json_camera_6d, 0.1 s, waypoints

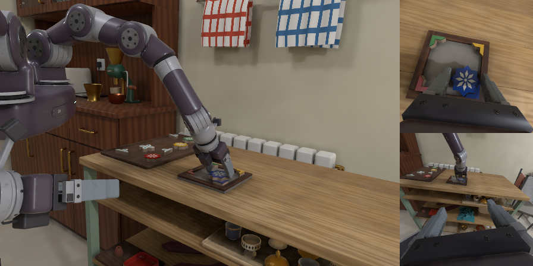R -183 95 499, 54 10 83, 84 -13 -53, 94. L 64 120 961, 32 70 64, 80 17 -58, 69. Base. Camera 1120, 4 -97 -22
{"right": {"position": [-0.183, 0.095, 0.499], "rotation": [-0.053, -0.986, 0.158, 0.837, -0.130, -0.531], "gripper": 0.094}, "left": {"position": [0.064, 0.120, 0.961], "rotation": [0.509, -0.696, 0.507, 0.801, 0.167, -0.575], "gripper": 0.069}, "base": [0.000, 0.000, 0.000]}

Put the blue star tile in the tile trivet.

{"right": {"position": [-0.184, 0.095, 0.500], "rotation": [-0.054, -0.986, 0.159, 0.837, -0.131, -0.531], "gripper": 0.094}, "left": {"position": [0.064, 0.123, 0.958], "rotation": [0.508, -0.696, 0.507, 0.800, 0.163, -0.577], "gripper": 0.059}, "base": [0.000, 0.000, 0.000]}
